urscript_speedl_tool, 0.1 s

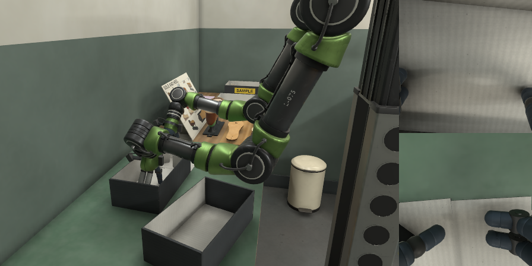R -131 529 1229, -12 99 3, 29 1 96, 40, tips 0 -29 129, 12 27 131, -12 28 130. L -162 537 914, -5 100 0, 30 1 96, 126, tips 0 74 146, 12 -74 147, -12 -74 146. Base. Camera 552, 0 34 94, 100 0 0

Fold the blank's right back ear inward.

speedl(in_tool([-0.029, -0.188, 0.000, 0.01, -0.26, 0.01]), a=5) # right
rq_move(177) # right
set_thumb([0.000, 0.000, 0.000]) # right
set_index([0.000, 0.000, 0.000]) # right
set_middle([0.000, 0.000, 0.000]) # right
speedl(in_tool([0.000, 0.000, 0.000, 0.00, 0.00, 0.00]), a=5) # left
rq_move(20) # left
set_thumb([0.000, 0.000, 0.000]) # left
set_index([0.000, 0.000, 0.000]) # left
set_middle([0.000, 0.000, 0.000]) # left
set_base([0.000, 0.000, 0.00])
